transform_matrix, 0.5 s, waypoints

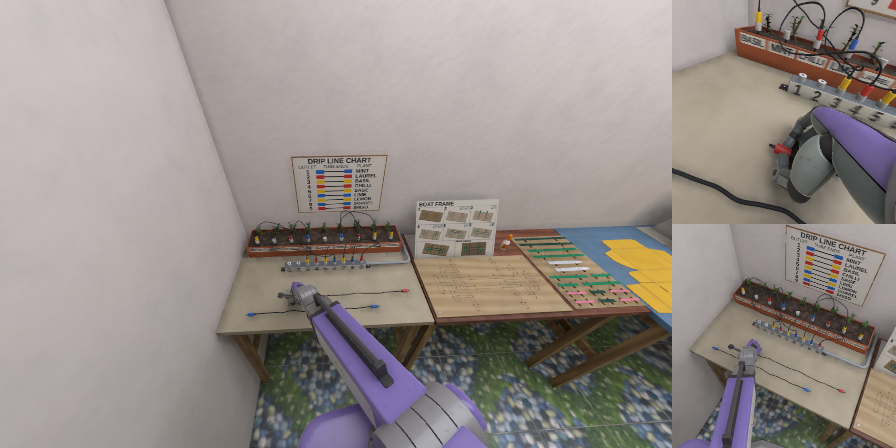R 615 227 -5, 3 42 -91, 98 -19 -6, 0, tips 18 36 104, 19 58 102, 7 32 75, -8 28 69, -16 30 59. Base. Camera 38 152 893, 74 -17 -64, -23 -97 0
matrix: 0.201 0.979 0.028 0.615 0.887 -0.195 0.419 0.227 0.416 -0.059 -0.907 -0.005; gripper: 0.000; thumb: 0.018 0.036 0.104; index: 0.019 0.058 0.102; middle: 0.007 0.032 0.075; ring: -0.008 0.028 0.069; little: -0.016 0.030 0.059
base: 0.000 0.000 0.000

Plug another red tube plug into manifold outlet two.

matrix: 0.205 0.979 0.021 0.619 0.899 -0.196 0.391 0.226 0.386 -0.061 -0.920 0.021; thumb: 0.020 0.051 0.094; index: 0.022 0.046 0.096; middle: 0.007 0.032 0.069; ring: -0.008 0.028 0.062; little: -0.017 0.031 0.056
